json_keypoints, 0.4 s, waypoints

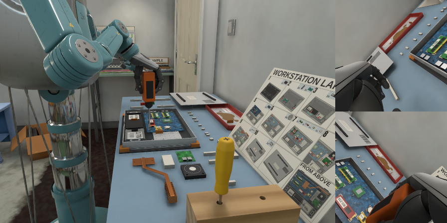R 333 -94 176, 3 -1 -100, 99 16 3, 36, tips 16 19 125, 21 70 125, 5 70 126. L 351 246 89, 1 0 -100, -100 10 -1, 28, tips 16 -17 107, 16 -77 108, 6 -43 74. Base. Camera 261 -908 348, 16 94 -30, 99 -17 0
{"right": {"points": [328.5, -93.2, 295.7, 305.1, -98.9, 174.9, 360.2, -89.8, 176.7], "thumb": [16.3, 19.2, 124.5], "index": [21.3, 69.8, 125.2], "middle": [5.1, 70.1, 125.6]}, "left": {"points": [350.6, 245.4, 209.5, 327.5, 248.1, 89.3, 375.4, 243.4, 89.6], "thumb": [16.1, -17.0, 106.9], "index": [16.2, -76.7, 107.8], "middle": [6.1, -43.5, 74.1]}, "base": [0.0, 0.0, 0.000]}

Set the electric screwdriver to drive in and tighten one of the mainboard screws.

{"right": {"points": [328.1, -94.4, 287.7, 311.3, -99.6, 167.2, 351.8, -93.0, 168.3], "thumb": [18.7, 49.0, 116.5], "index": [20.3, 51.1, 120.0], "middle": [4.6, 61.1, 122.5]}, "left": {"points": [351.2, 245.3, 209.6, 328.1, 247.9, 89.5, 375.8, 243.3, 89.8], "thumb": [16.1, -16.7, 106.9], "index": [16.3, -77.1, 108.0], "middle": [6.1, -44.0, 73.5]}}
